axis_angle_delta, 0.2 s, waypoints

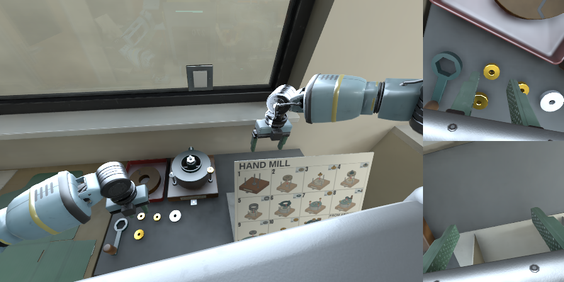R 490 -318 964, -1 -1 -100, -11 -99 1, 98. L 387 183 852, 0 0 -100, 11 -99 0, 38. Base. Head -12 45. Camera 105 -16 1436, 69 -15 -71, -21 -98 0

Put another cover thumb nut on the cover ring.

right position: 0.0 0.0 -0.1; rotation: -0.91 -0.28 0.30 0.1
left position: 0.0 0.3 -0.5; rotation: 0.00 0.00 1.00 2.0
base: 0.0 0.0 0.0
head: 0.1 0.0
